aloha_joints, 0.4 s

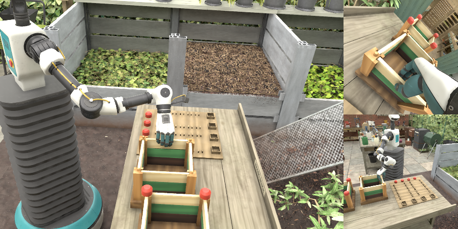R joints 15 58 73 20 -102 99, 324 -708 171, 2 3 -100, -48 -88 -4, 8, tips 15 34 124, 21 58 125, 4 55 126, -12 52 121, -28 53 109. Torso joints 457. Base. Camera -420 -1589 1045, 55 64 -53, 78 -62 5
[0.262, 1.009, 1.271, 0.356, -1.784, 1.725, 0.08, 0.015, 0.034, 0.124, 0.021, 0.058, 0.125, 0.004, 0.055, 0.126, -0.012, 0.052, 0.121, -0.028, 0.053, 0.109, 0.457, 0.000, 0.000, 0.000]

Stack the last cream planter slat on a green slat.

[0.263, 1.003, 1.264, 0.350, -1.777, 1.724, 0.11, 0.015, 0.032, 0.124, 0.021, 0.060, 0.125, 0.004, 0.057, 0.125, -0.012, 0.054, 0.121, -0.028, 0.056, 0.109, 0.457, 0.000, 0.000, 0.000]
